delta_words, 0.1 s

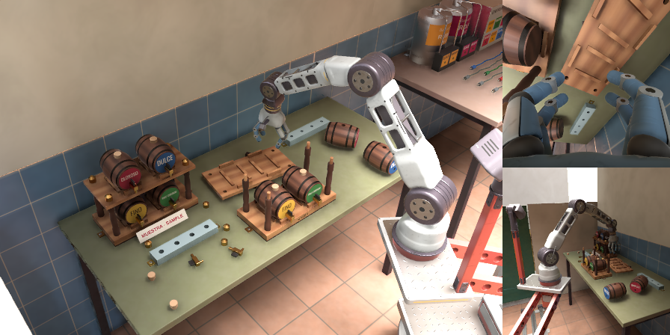R 78 1136 1581, -2 99 15, -89 -8 44, 60, tips 18 -38 147, 18 38 147, -18 38 146, -18 -37 147. Base. Camera 1329, 0 63 78, 100 0 0

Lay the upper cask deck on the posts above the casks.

R left 21 down 28 away 3 tipnear 3 cw 10 tipleft 1t500500500i500500500m500501500r500500500 B500500500
